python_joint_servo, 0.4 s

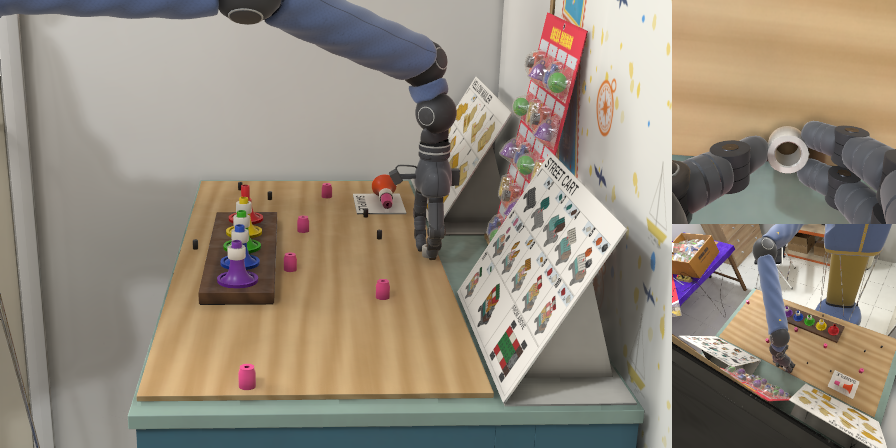R joints 93 20 -123 55 -63 20 50, 998 -259 35, 1 2 -100, 20 98 2, 21, tips 0 -22 176, 15 22 178, -15 21 178. Torso joints 783. Base. Camera 316 -2031 695, 25 92 -31, 96 -26 1
arm.servo_j([1.621, 0.357, -2.144, 0.967, -1.099, 0.347, 0.881])
arm.gripper.move(0.021)
arm.move_thumb(0.000, -0.022, 0.176)
arm.move_index(0.015, 0.022, 0.178)
arm.move_middle(-0.015, 0.021, 0.178)
torso.move(0.783)
base.move(0.000, 0.000, 0.000)

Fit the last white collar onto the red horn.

arm.servo_j([1.645, 0.374, -2.129, 1.018, -1.118, 0.332, 0.901])
arm.gripper.move(0.007)
arm.move_thumb(0.000, -0.015, 0.173)
arm.move_index(0.015, 0.016, 0.176)
arm.move_middle(-0.015, 0.015, 0.176)
